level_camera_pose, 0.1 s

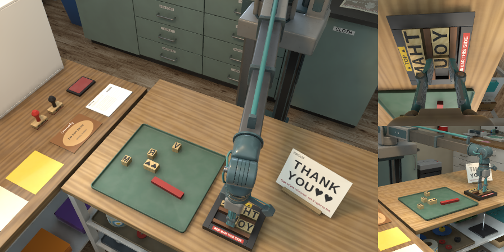R 132 949 507, 0 100 0, -47 0 -89, 29. Camera 997, 0 73 68, 100 0 0
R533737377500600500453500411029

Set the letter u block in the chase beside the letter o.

R533739376500600500453500411022
